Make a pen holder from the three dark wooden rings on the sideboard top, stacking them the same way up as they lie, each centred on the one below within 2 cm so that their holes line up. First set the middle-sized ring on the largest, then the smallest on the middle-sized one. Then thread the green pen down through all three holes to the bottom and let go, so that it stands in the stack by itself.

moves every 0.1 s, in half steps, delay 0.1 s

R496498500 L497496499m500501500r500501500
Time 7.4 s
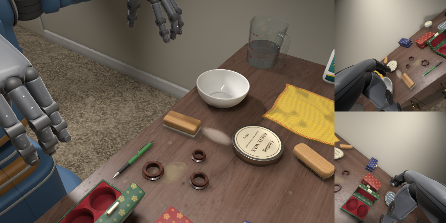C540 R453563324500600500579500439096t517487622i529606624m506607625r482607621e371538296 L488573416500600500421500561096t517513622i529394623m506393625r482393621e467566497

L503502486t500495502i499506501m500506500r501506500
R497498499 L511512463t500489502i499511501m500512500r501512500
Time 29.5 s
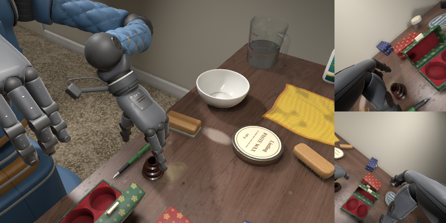C540 R453563324500600500579500439096t517487622i529606624m506607625r482607621e371538296 L487616359500600500420500561069t517512622i529395624m506456575r487460568e476589450

L476500505509492490500t500483498i499511501
L469500504510490487500t500487495i499510500
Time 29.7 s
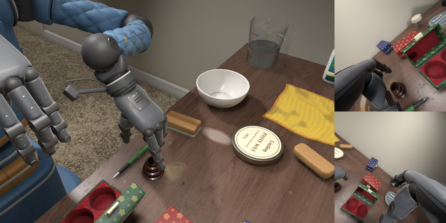C540 R453563324500600500579500439096t517487622i529606624m506607625r482607621e371538296 L485616360503600503419501558054t517500624i528403626m506456575r487460567e476589448

L467500503511488489500t500489489i499507499
L469502504513486488500t500488486i500507493
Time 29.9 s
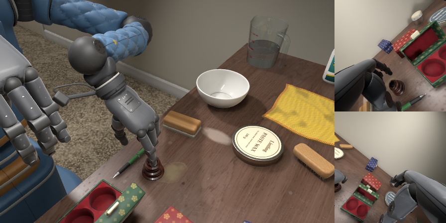C540 R453563324500600500579500439096t517487622i529606624m506607625r482607621e371538296 L482616360507599507416502554043t517492618i528409625m506456575r487460567e476589444

L469506504512486487500t500489489i499510487
L471508503512488487500t500490494i499511485
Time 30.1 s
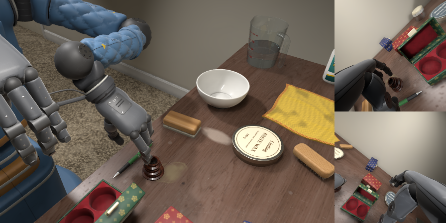C540 R453563324500600500579500439096t517487622i529606624m506607625r482607621e371538296 L479617361512599513413504550032t517484609i527416619m506456575r487460567e475589440

L474512504513488488500t500491498i499510489e495490465
L475516503511488489500t500490500i499511496e497480467
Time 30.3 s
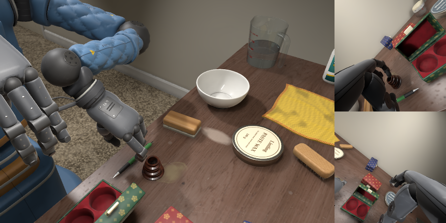C540 R453563324500600500579500439096t517487622i529606624m506607625r482607621e371538296 L476619361515597518412506546023t517479608i527423610m506456575r487460567e474588436

L479520502511488489500t500497500i499510499e497480467
L487526501511488489500e496484469
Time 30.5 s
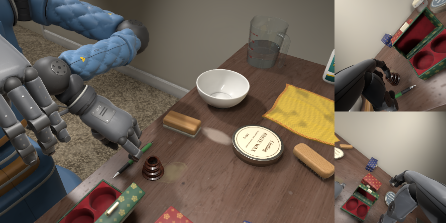C540 R453563324500600500579500439096t517487622i529606624m506607625r482607621e371538296 L474621361519596522410508542015t517474608i526430609m506456575r487460567e474586433

L492526501508490493500i500505500e497484475
L494524502505496496500i500504500e499490486
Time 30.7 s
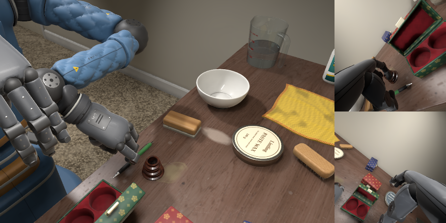C540 R453563324500600500579500439096t517487622i529606624m506607625r482607621e371538296 L473624362521594526408509539015t517476608i526433609m506456575r487460567e474584430

L498524501t500498500e500496496
L498516501t500496500
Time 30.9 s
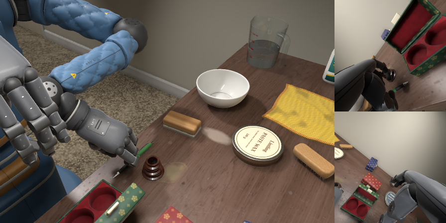C540 R453563324500600500579500439096t517487622i529606624m506607625r482607621e371538296 L473627362521594527408510539013t517475608i526435609m506456575r487460567e474583429

Lt500499499i500502499
Lt501497499i500504498m500500498r500500498
